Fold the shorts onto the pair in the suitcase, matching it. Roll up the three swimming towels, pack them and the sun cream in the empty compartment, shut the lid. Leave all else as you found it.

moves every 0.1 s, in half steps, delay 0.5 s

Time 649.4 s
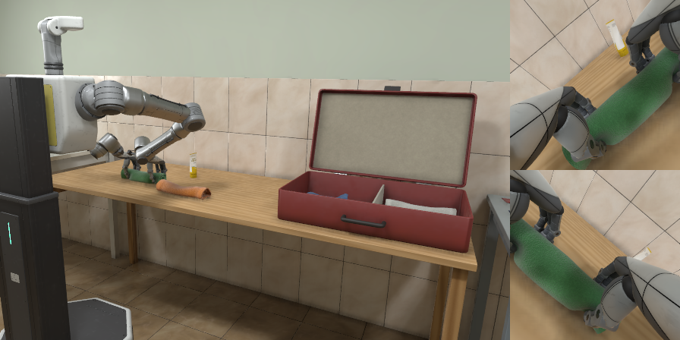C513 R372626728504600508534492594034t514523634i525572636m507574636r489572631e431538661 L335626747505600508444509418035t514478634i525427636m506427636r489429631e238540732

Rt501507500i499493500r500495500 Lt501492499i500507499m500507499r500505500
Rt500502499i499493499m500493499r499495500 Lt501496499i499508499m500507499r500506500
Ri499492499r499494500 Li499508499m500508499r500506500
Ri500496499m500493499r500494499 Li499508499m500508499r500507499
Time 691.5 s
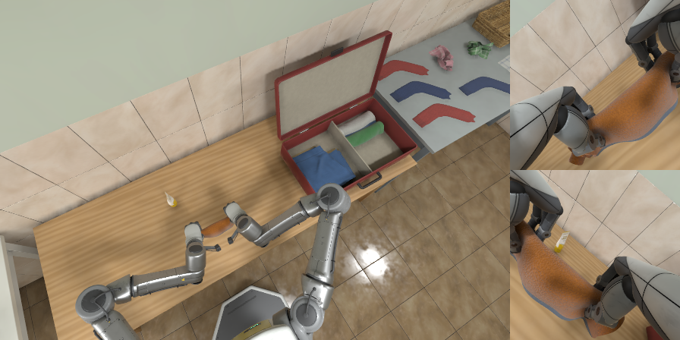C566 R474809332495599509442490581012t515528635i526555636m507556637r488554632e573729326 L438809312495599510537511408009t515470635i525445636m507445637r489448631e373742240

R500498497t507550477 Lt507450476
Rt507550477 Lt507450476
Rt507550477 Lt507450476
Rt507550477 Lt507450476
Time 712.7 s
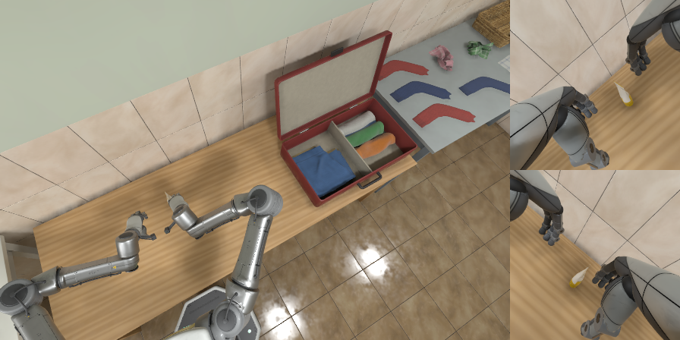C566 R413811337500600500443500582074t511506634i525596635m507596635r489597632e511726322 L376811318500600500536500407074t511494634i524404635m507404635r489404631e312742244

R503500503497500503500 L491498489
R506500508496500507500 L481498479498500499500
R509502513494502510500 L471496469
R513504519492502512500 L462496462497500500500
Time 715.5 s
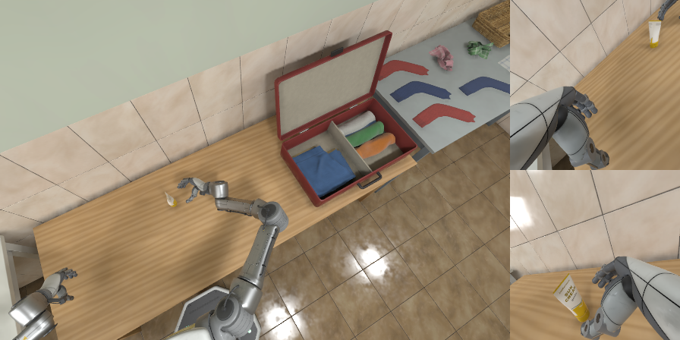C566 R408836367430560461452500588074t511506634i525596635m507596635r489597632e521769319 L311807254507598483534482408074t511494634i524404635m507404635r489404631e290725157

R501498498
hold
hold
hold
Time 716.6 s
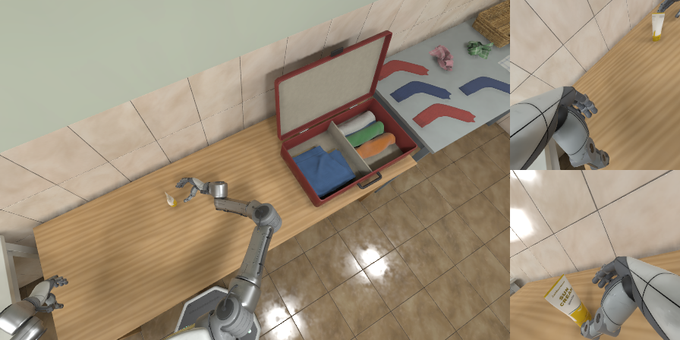C566 R404842370424550459453500588074t511506634i525596635m507596635r489597632e515776319 L303806247507598481533479408074t511494634i524404635m507404635r489404631e293723149

R487508491t500501500i500499500m500499500r500495500
R485508490t500510500i500495500m500497500
R482510487t500501500i500498500r500499500
R478514486t500507500i500496500
R475516483t500497500i500501500
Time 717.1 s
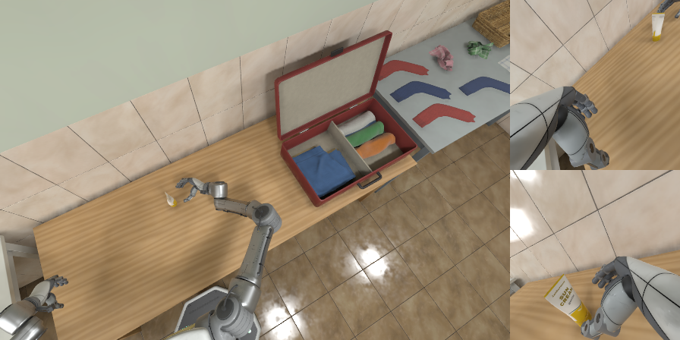C566 R404842369424550459453500588070t512508634i525594635m507595636r489595632e515776319 L304806247507598481533479408074t511494634i524404635m507404635r489404631e293723149

R476514485
R476514485
R476514485
R479514487
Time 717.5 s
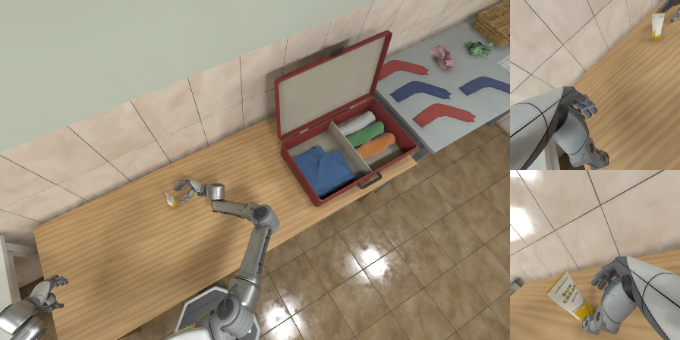C566 R400845367424550459453500588061t512513634i525590635m507591636r489592632e513780319 L304806247507598481533479408074t511494634i524404635m507404635r489404631e293723149

R484510488
R487506491
R491504492
R498502496
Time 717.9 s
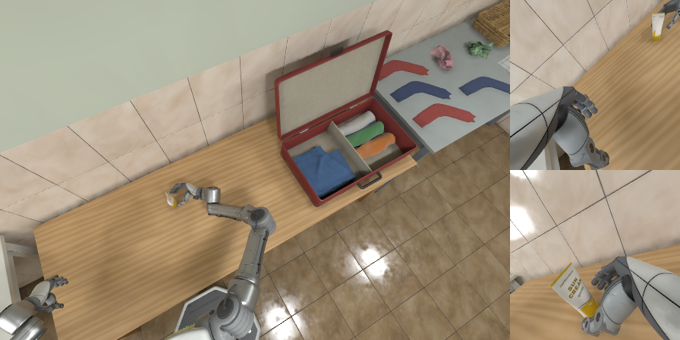C566 R394849364424550459453500588063t512511634i525591635m507591636r489592632e510785318 L304806247507598481533479408074t511494634i524404635m507404635r489404631e293723149

hold
hold
hold
hold
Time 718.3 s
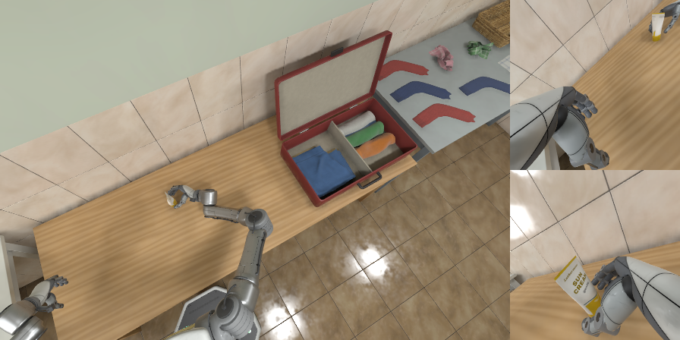C566 R390851362424550459453500588063t512511634i525591635m506591636r489592632e507789317 L304806247507598481533479408074t511494634i524404635m507404635r489404631e293723149

hold
hold
R503498500
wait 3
Rt501504500i500496500m500496500r500497500
Rt501505500i500495500m500495500r500495500
Rt501505500i500495500m500495500
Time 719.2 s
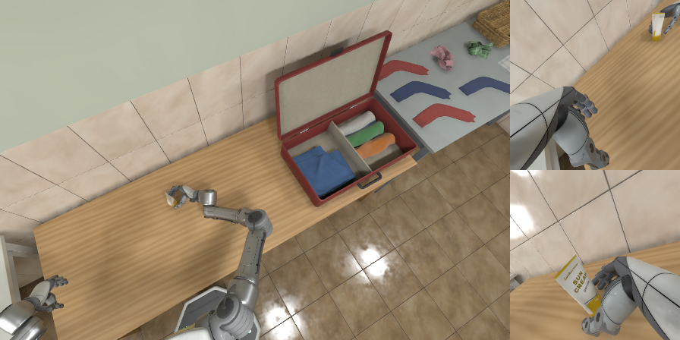C566 R390851362424550459453500588063t512511634i525591635m506591636r489592632e507790317 L303806247507598481533479408074t511494634i524404635m507404635r489404631e293723149

Rt501504500i500495500m500495500r500495500
Rt501504500i500495500m500495500r500495500
Ri500495500m500495500r500495500
Rt501504500i500495500m500494500r500494500
Ri500495500m500495500r500494500
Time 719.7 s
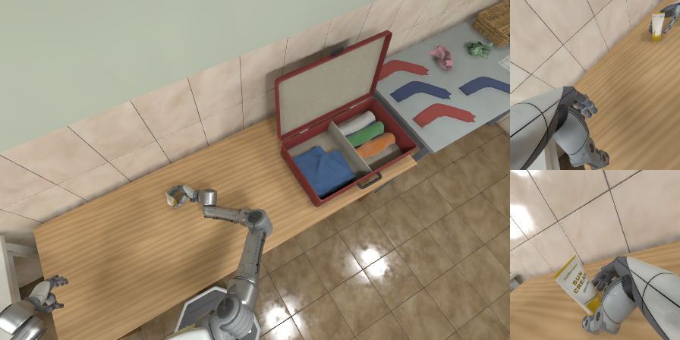C566 R390851362424550459453500588056t513515634i525587635m506587636r489588632e507790317 L304806247507598481533479408074t511494634i524404635m507404635r489404631e293723149

Rt501504500i500495500m500494500r500494500
Rt500499500i500500499m500494500r500494500
Ri500501500m500494500r500494500
Rt500505499i500497499m500500499
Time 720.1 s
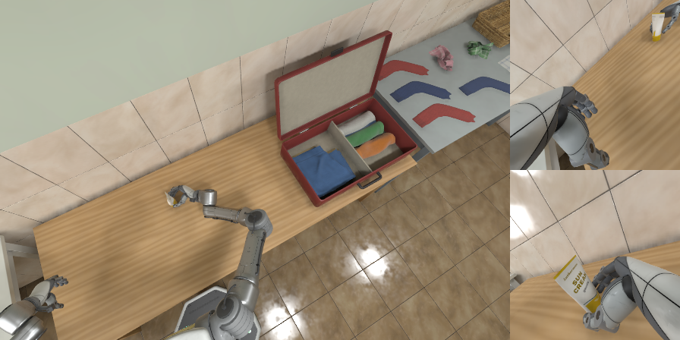C566 R390851362424550459453500588045t513519634i525581635m506581636r489582632e507790317 L304806247507598481533479408074t511494634i524404635m507404635r489404631e293723149

Rt501511499i500494500m500500499
Rt501514498i499493499
Rt501511499m500497499
Rt501510499i499492499m500495499r500499500
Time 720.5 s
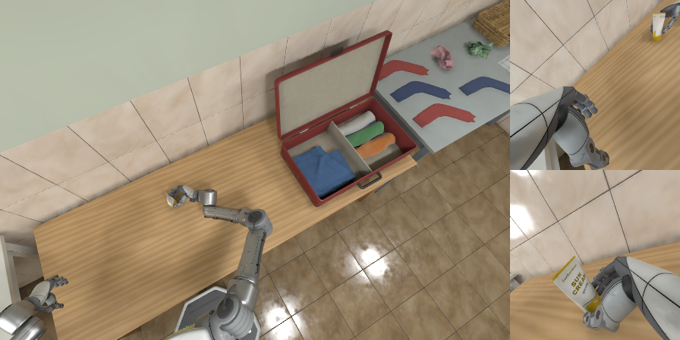C566 R390851362424550459453500588041t513519634i525578635m506575636r489575632e507790317 L304806247507598481533479408074t511494634i524404635m507404635r489404631e293723149

Rt501510499
Rt501510498m500496499
Rt501511498
hold
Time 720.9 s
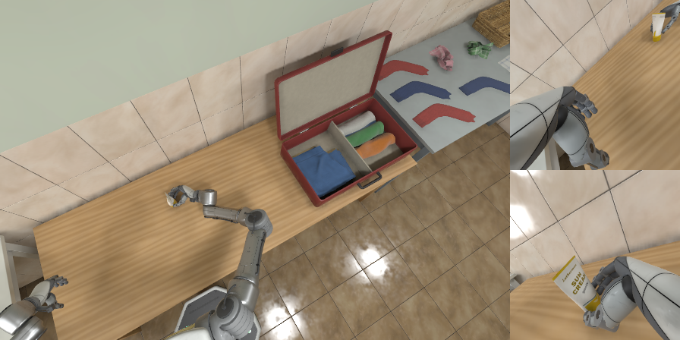C566 R390851362424550459453500588039t514521634i525578636m506576636r489571632e507790317 L303806247507598481533479408074t511494634i524404635m507404635r489404631e293723149

hold
R501486498
R501474498
R503462497
R503454497
R505444494505500491500
R508438491509500481500
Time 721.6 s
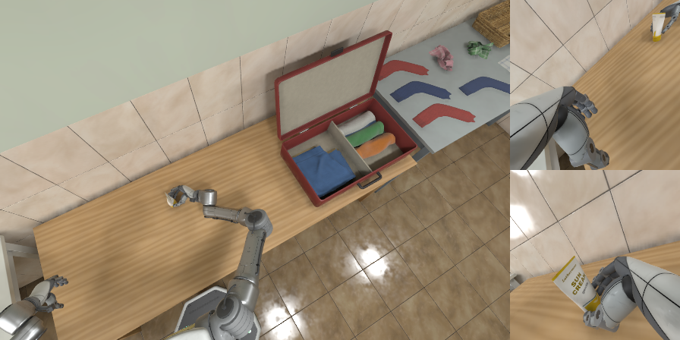C566 R390851362424550459453500588039t514521634i525577636m507575636r489571632e507790317 L304806247507598481533479408074t511494634i524404635m507404635r489404631e293723149

R516436485509498474500
R525440477512498471500
R532442472512498471500
R536444470512498471500e519406511
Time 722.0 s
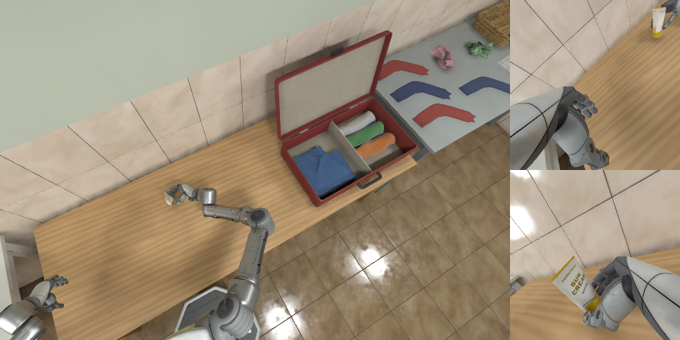C566 R390844362424551459453500588039t514521634i525577636m507575636r489570632e510786317 L304806247507598481533479408074t511494634i524404635m507404635r489404631e293723149

R537452469511498469500t501511498m500497499e509404511
R536458470511498469500t501511498e505412507
R534466473511496469500t501511498e499424504 Le498502506
R529472475511496469500t501511498e493430505
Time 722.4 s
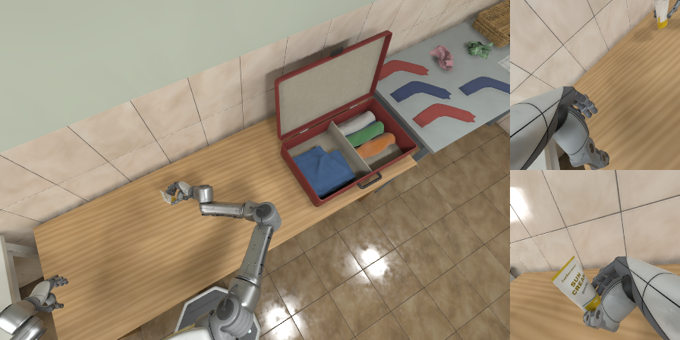C566 R393833360433564463453502588039t514521634i525577636m507575636r489570632e516772320 L304806247507598481533479408074t511494634i524404635m507404635r489404631e293723149

R529474475511496469500t501511498
R529474475511496469500t501511498
R529476475511494469500t501511498
R530478478511494469500t501511498
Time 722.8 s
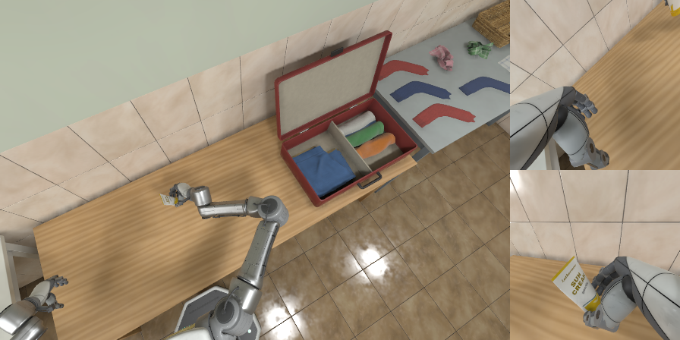C566 R402822354451582471454504589039t514521634i525577636m507575636r489570632e521754321 L304806247507598481533479408074t511494634i524404635m507404635r489404631e293723149

R530478478511496469500t501511498
R531480476511496469500t501511498
R531482476511494469500t501511498
R530484478511496469500t501511498e472464502
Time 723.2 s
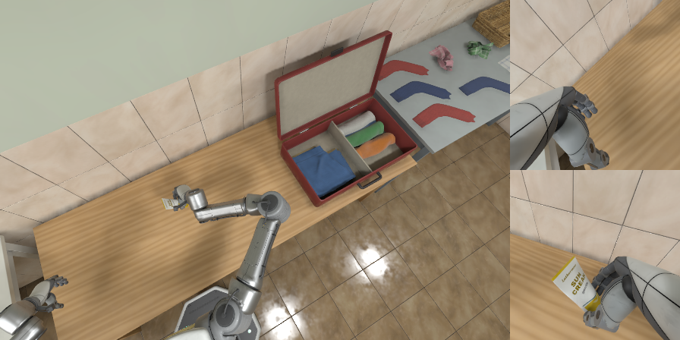C566 R410817349472593477453507588039t514521634i525577636m507575636r489570632e520740321 L303807247507598481533479408074t511494634i524404635m507404635r489404631e292723149

R530486478511496469500t501511498e469466502
R531488476511496469500t500511498e470474504
R532492478511496469500t500511498e468476504
R531494479511496469500t500511499e466480505
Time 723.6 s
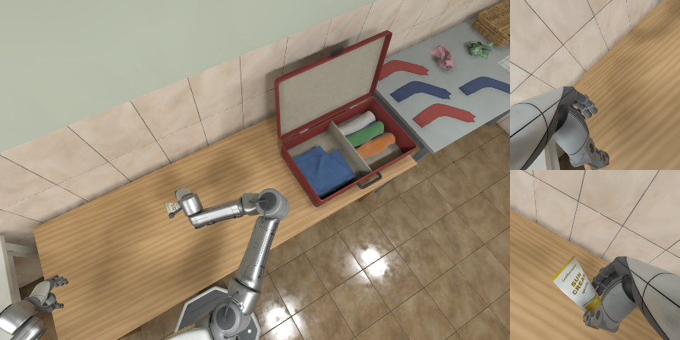C566 R417813344494599485453510587039t514521634i525577636m507575636r489570632e518732321 L304806247507598481533479408074t511494634i524404635m507404635r489404631e292723149

R527496481508496472500t500511499
R523498486507496477500t500511498
R518498489506498484500t501511498
R513498491505498488500t501511498
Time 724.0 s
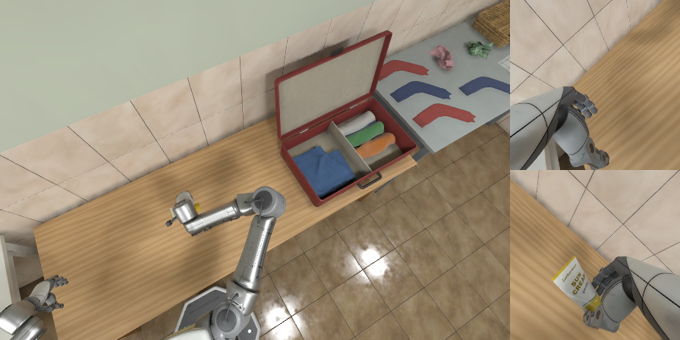C566 R425810340516598494453513587039t514521634i525577636m507575636r489570632e514725321 L303806247507598481533479408074t511494634i524404635m507404635r489404631e293723149

Rt500511498
R504500498500500497500t500510498
Rt500510498
R501498498t500511498
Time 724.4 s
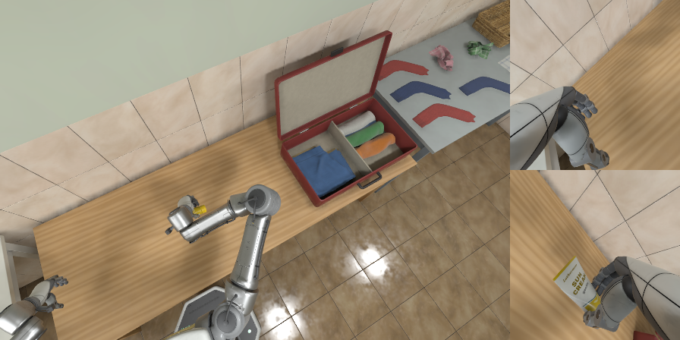C566 R431809336536593501453517587039t514521634i525577636m507575636r489570632e508722322 L303806247507598481533479408074t511494634i524404635m507404635r489404631e293723149

Rt500511498
Rt500511498 B500498500
Rt500511498 B499494500
Rt500510498 B499490500
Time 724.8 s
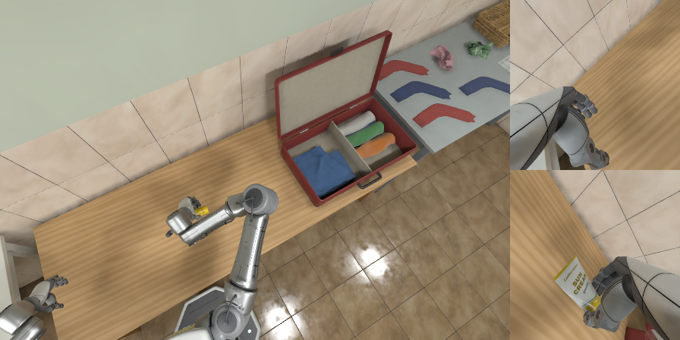C566 R433809336541591504454517587039t514521634i525577636m507575636r489570632e507721322 L303806247507598481533479408074t511494634i524404635m507404635r489404631e293723149

Rt500510498i499492498 B499486500
Rt500510498 B498482500
Rt500511498 B498478501
Rt500511499m500498500 B497474501
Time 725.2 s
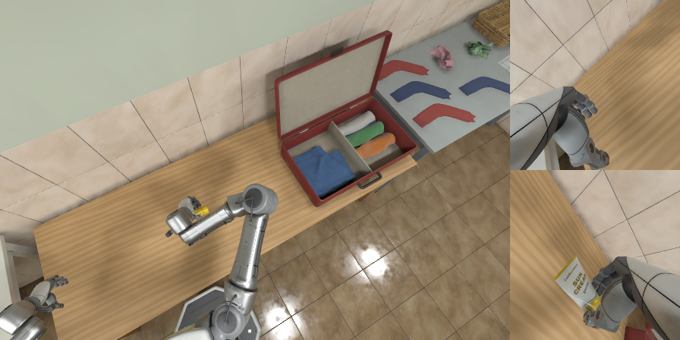C566 R433808336541591503454518587039t514521634i525577636m507575636r489570632e507721322 L304807247507598481533479408074t511494634i524404635m507404635r489404631e293723149

Rt500511499 B497471500
Rt500511499 B497467500
Rt501511498 B496463500
Rt501511498 B496459501
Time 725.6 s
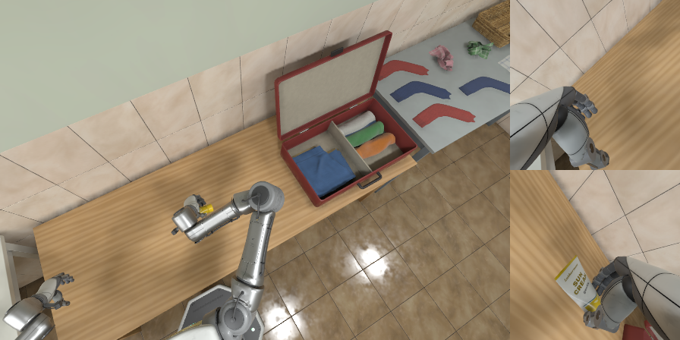C566 R440809338541591503454518587039t514521634i525577636m507575635r489570632e512721325 L310807250507598481533479408074t511494634i524404635m507404635r489404631e298723152

Rt500511498 B496456501
Rt500511498 B495453500
Rt500511498 B495450500
Rt500511498 B495447501
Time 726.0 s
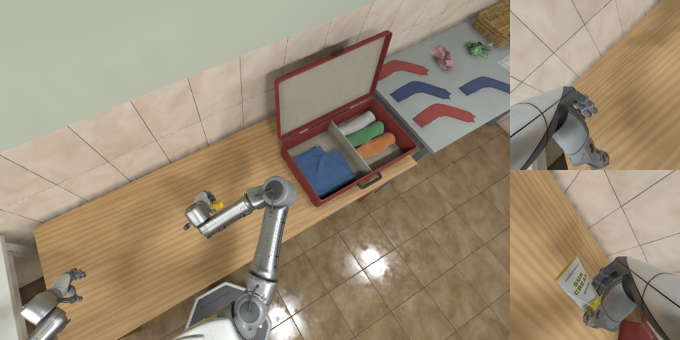C566 R450808343541591503454518587039t514521634i525577636m507575636r489570632e524721330 L321807254507598481534479408074t511494634i524404635m507404635r489404631e310723156

Rt500511498 B494444501
Rt500511498m500497499 B494442500
Rt500511498 B494440500
Rt500511498 B494437501
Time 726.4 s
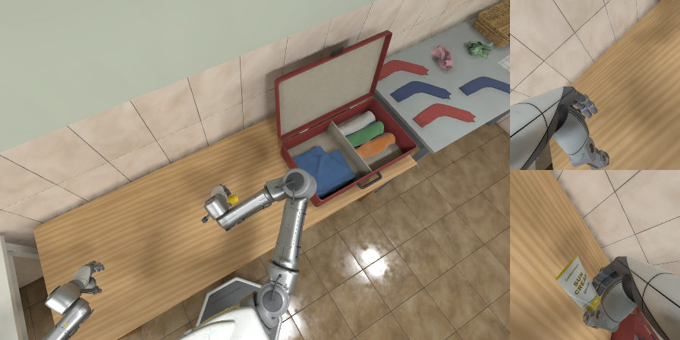C566 R471809351541591503453518587039t514521634i525577636m507575636r489570632e542721337 L341807262507598481534479408074t511494634i524404635m507404635r489404631e328723164

Rt500511498 B494435501
Rt500511498 B493433501
Rt500511498 B493431501
Rt500511498 B493430501
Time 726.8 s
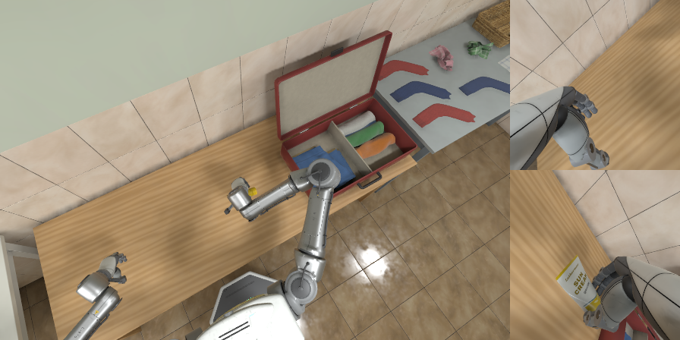C566 R491809359541591504453518587039t514521634i525577636m507575636r489570632e564721347 L361807270507598481534479408074t511494634i524404635m507404635r489404631e351723173

Rt500511498m500498499 B493429501
Rt500511498 B493428501
Rt500511498 B493426501
Rt500511498 B492426500
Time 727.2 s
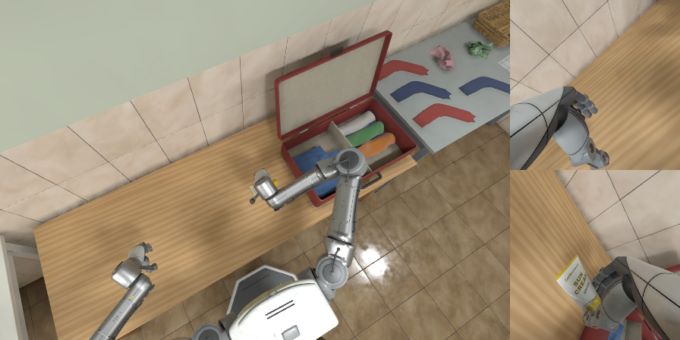C566 R520809372541591504453518586038t514521634i525577636m507575636r489570632e590721358 L391807283508598481534479408074t511494634i524404635m507404635r489404631e378723183

Rt500510498 B492426500
Rt500510498 B492426501
Rt500511498 B493426501
Rt500511498 B493426501
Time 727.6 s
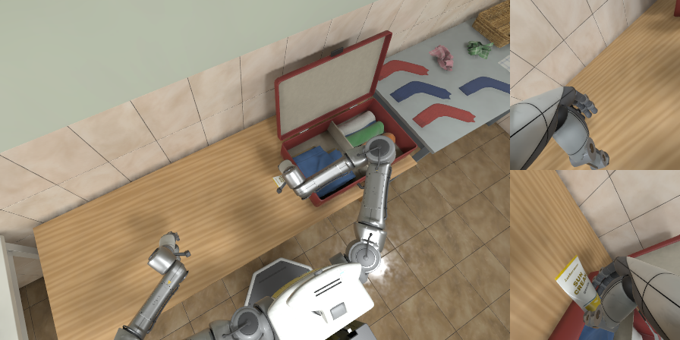C566 R549808384541591504453518586039t514521634i525577636m507575636r489570632e619721371 L421807294508598481534479408074t511494634i524404635m507404635r489404631e407723195

Rt500511498 B493427501
Rt500511498 B493428501
Rt500511499 B493429501
Rt500511499 B493430501
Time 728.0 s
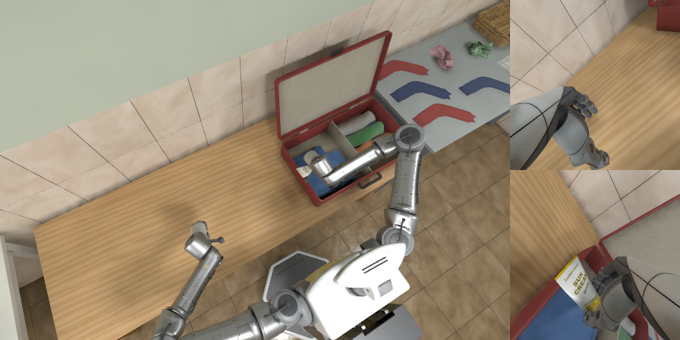C566 R580809397541591504453518586039t514521634i525577636m507575635r489570632e649721383 L451806307507598481535479408074t511494634i524404635m507404635r489404631e438723208

Rt500511498 B493431501
Rt500511498 B493433500
Rt500511498 B493435500
Rt500511498 B494437501
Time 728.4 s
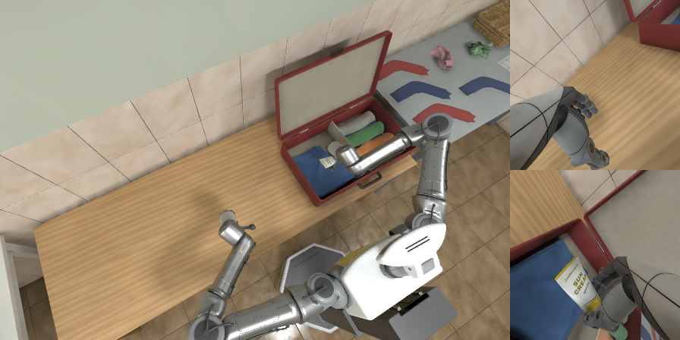C566 R605809409541591504452518586039t514521634i525577636m507575635r489570632e679721397 L477806318508598481535479409074t511494634i524404635m507404635r489404631e468723220

Rt500511498 B494438501
Rt500511498 B494441501
Rt500511498 B494444501
Rt500511498 B495447501
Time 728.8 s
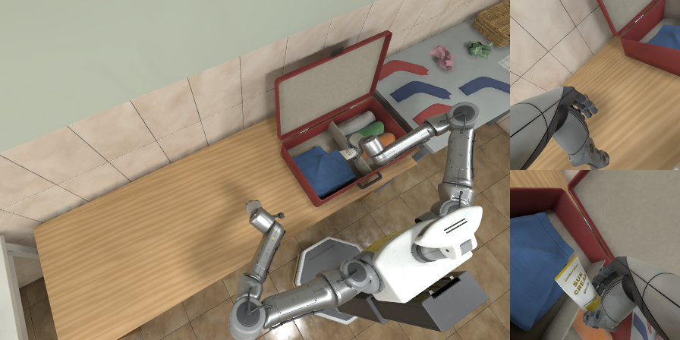C566 R634809421541591504452518586039t514521634i525577636m507575635r489570632e707721409 L506806330508598481535479409074t511494634i524404635m507404635r489404631e496723232

Rt500511498 B495450500
Rt500511498 B495453500
Rt500511498 B496456500
Rt500511498 B496459501
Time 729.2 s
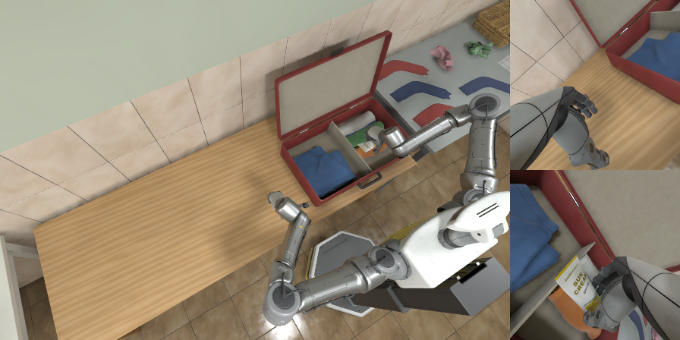C566 R661809433541591504452518586039t514521634i525577636m507575635r489570632e732721420 L534806342508598481535479409074t511494634i524404635m507404635r489404631e522723243

Rt500511498 B496463501
Rt500511498 B496467500
Rt500510498 B497471500
Rt500510498 L500500497 B498474500
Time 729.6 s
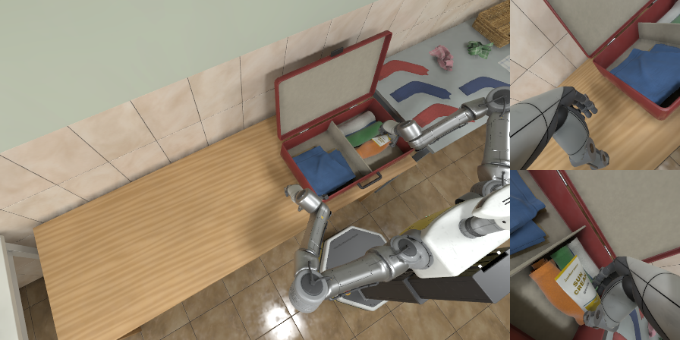C566 R681809442541591504452518586039t514521634i525577636m507575635r489570632e752721429 L554806350508598481535479409074t511494634i524404635m507404635r489404631e542723251

Rt500511498 B498478501
Rt500511499 B498482501
Rt500511499 B499485500
Rt500511499 B499489500
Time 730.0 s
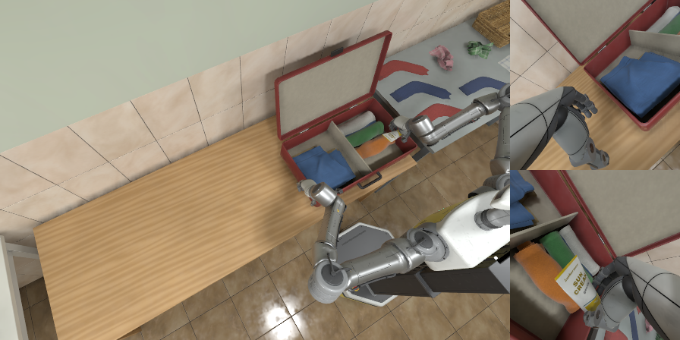C566 R694809447541591504452518586039t514521634i525577636m507575635r489570632e768721436 L567806356508598481536479409074t511494634i524404635m507404635r489404631e558723258

Rt500511498 B499494500
Rt500511498
Rt500511498
Rt500511498
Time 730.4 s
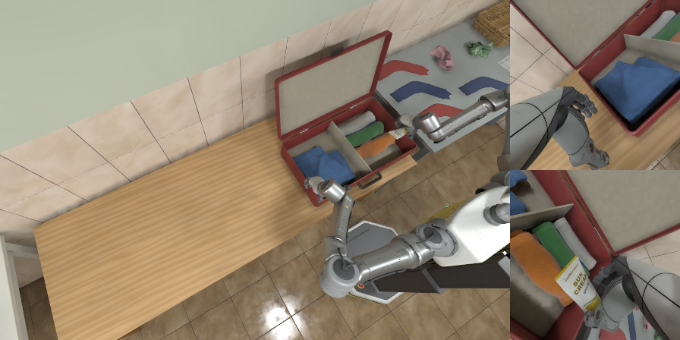C566 R704809452541591504452518586039t514521634i525577636m507575635r489570632e777721440 L577807360508598481536479409074t511494634i524404635m507404635r489404631e567723262

Rt500511498
Rt500511498
Rt500511498
Rt500511498
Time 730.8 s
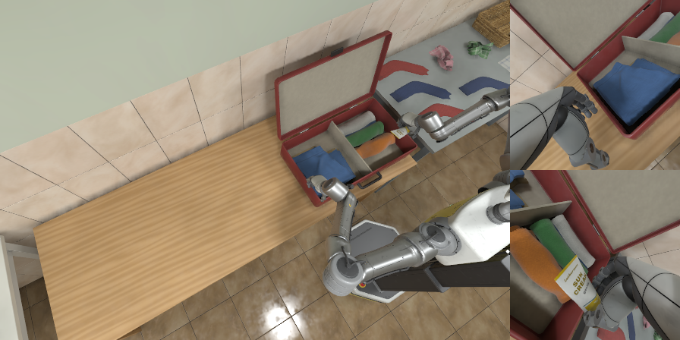C566 R706809453541591504452518586039t514521634i525577636m507575635r489570632e780721441 L579806361508598481536479409074t511494634i524404635m507404635r489404631e570723263

Rt500511498
Rt500511498
Rt500511498
R503500497t500511498
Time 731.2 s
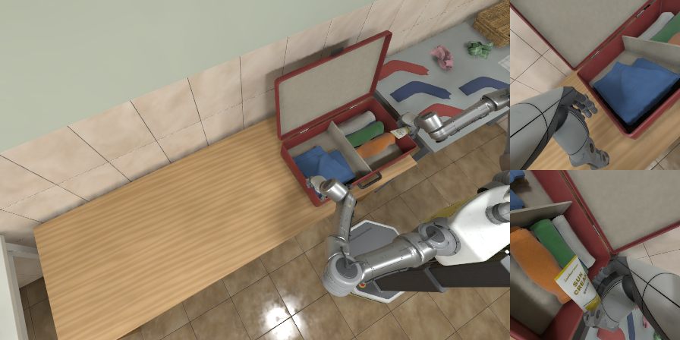C566 R706809452541591504452518586039t514521634i525577636m507575635r489570632e779721441 L578807361508598481536479409074t511494634i524404635m507404635r489404631e570723263

R504504495t500511498
R504512493t500511498
R503520487498500499500t500511498
R504526483497500497500t500511498m500498500
R506534481497500497500t500511498
R506538481497500497500t500511498
R504542483497498497500t500510498
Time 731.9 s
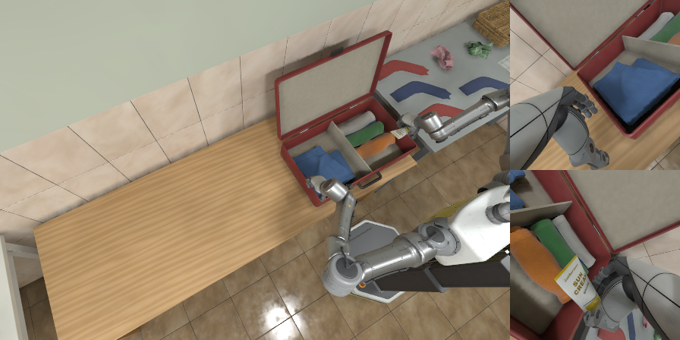C566 R706809452541591504452518586039t514521634i525577636m507575635r489570632e779721441 L578807361508598481536479409074t511494634i524404635m507404635r489404631e570723263

R504542483497498497500t500510498
R503542484498500496500t500510498e477526509
R503542487t500511498e478526507
R504544490498500499500t500511498e483526507
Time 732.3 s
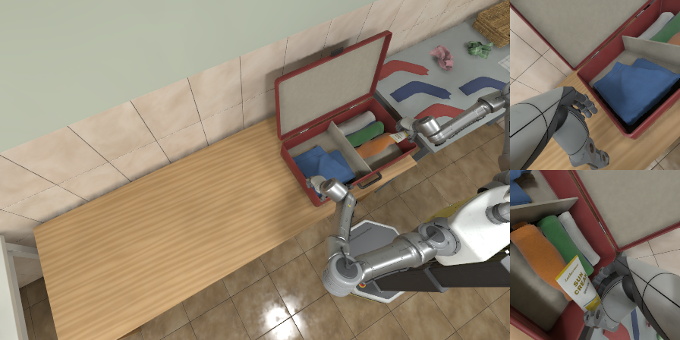C566 R706815449542591503452520585039t514521634i525577636m507575636r489570632e777725443 L578807361508598481536479409074t511494634i524404635m507404635r489404631e570723263

R502544494498500499500t500510498e486530507
R502544494498500499500t500510498e485534505
R502544494498500499500t500510498
R501544496t500510498
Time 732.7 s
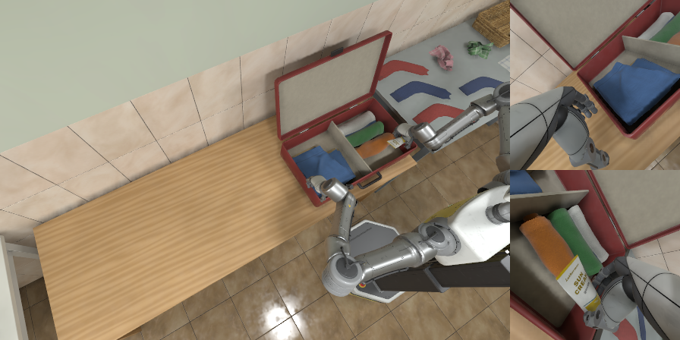C566 R707825445545589501452523585039t514521634i525577636m507575636r489570632e774731444 L578807361508598481536479409074t511494634i524404635m507404635r489404631e570723263

R503544497t500510498
R503546497498500499500t500510499
R503544497t500510499
R503536500t500510499e489524501
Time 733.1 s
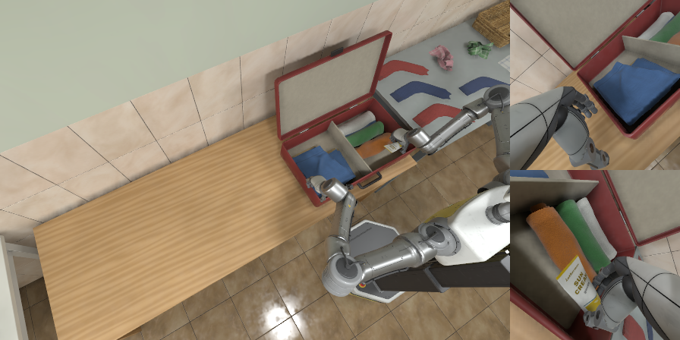C566 R707835444546589500452525584039t514521634i525577636m507575636r489570632e770738446 L578807361508598481536479409074t511494634i524404635m507404635r489404631e570723263

R501530498t500511498
R503522500t500511498
R503516500t501512498m500496498r500498500
hold
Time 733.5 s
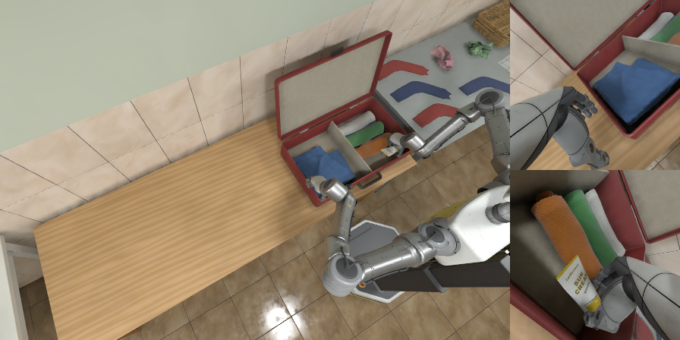C566 R707845443547588499453526584039t514521634i525577636m507575636r489570632e768746446 L578807361508598481536479409074t511494634i524404635m507404635r489404631e570723263

R501500498
hold
hold
Rt501511498m500496499r500501500
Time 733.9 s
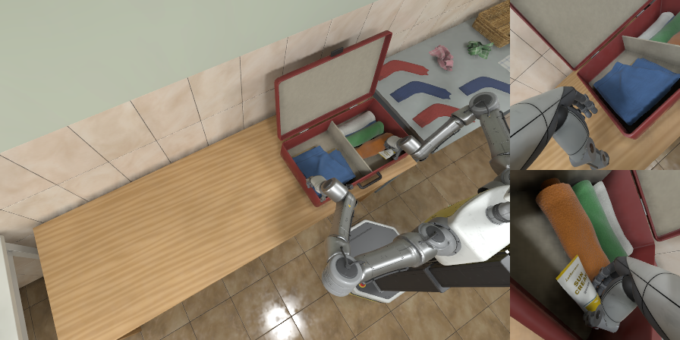C566 R707853443547588499453526584039t514521634i525577636m507575636r489570632e766751447 L578807361508598481536479409074t511494634i524404635m507404635r489404631e570723263

R504498498t500507499i500497499m500501500r500505500
R504500495t499500500i500504500m500507500r500512500
Rt499495500i500508500m500511500r500515500
R503498497t499494500i500507500m500510500r500512500
R504498498i500505500m500505500
R504500498t500498500i500502500
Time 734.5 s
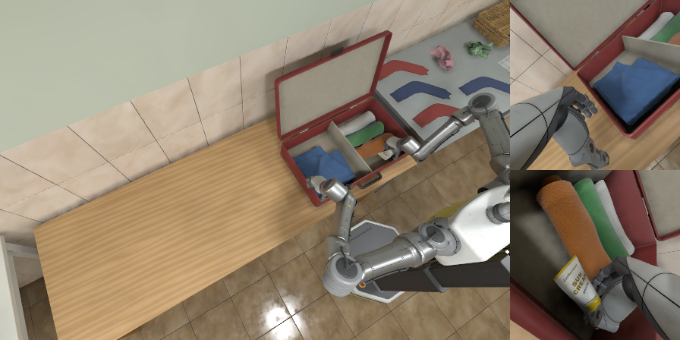C566 R707854443547588499453526584038t514521634i525577636m507574635r489569632e766752446 L578807361508598481536479409074t511494634i524404635m507404635r489404631e570723263

R503498497
R503490497
R503480500
R503466500
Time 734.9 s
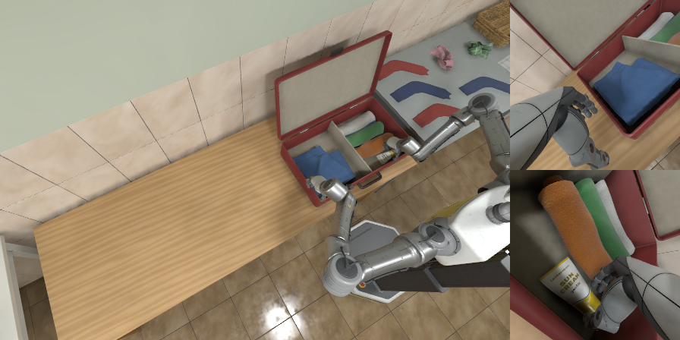C566 R707854443547588499453526584050t513518634i525584635m507584635r489584632e766752446 L578807361508598481536479409074t511494634i524404635m507404635r489404631e570723263

R503456500
R502446501500500503500e511456499
R499438502502500507500
R499434504502500513500
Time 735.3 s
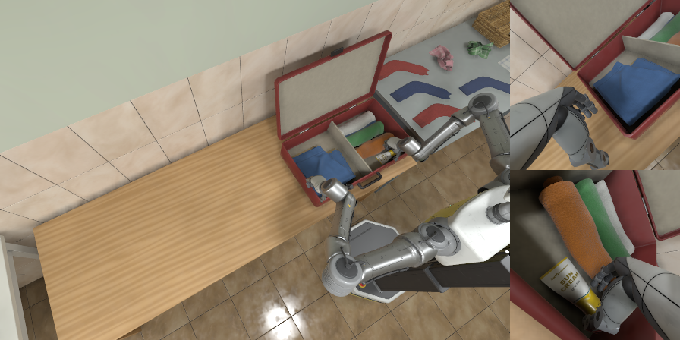C566 R708853442547588499453526584054t513515634i525586635m507586635r489586632e767751446 L578807361508598481536479409074t511494634i524404635m507404635r489404631e570723263

R498432506504502520500
R495434506506502521500
R493436508506502521500e539468489
R488436511504502522500e537468487
